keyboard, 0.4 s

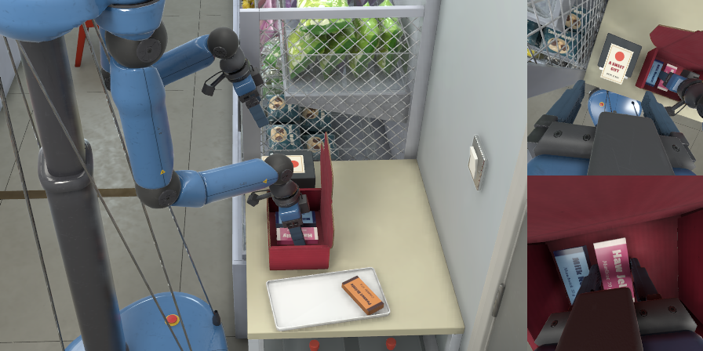R 83 1387 1425, 25 97 1, 3 0 -100, 50. L -20 1146 1631, 37 93 7, 20 0 -98, 94. Base. Camera 1407, 0 64 77, 100 1 0

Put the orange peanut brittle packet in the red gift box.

R> r72 s29 k1 q13 z7
